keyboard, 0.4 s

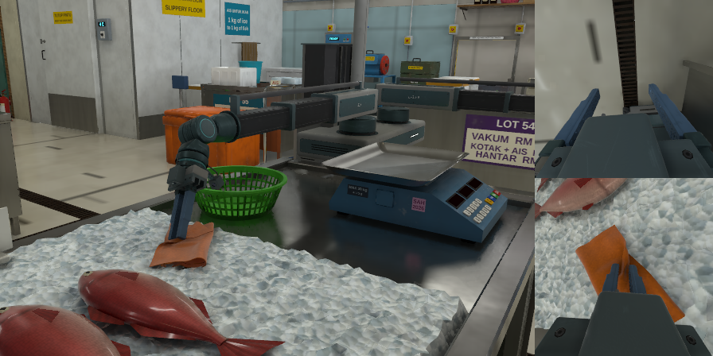R -174 355 882, -9 74 -67, -72 41 55, 16. L 1127 417 1550, 0 100 0, -58 0 -81, 80. Camera 1168, 0 26 97, 100 -1 0

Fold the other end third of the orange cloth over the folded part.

R> a1 r9 w3 k3 e2 j4
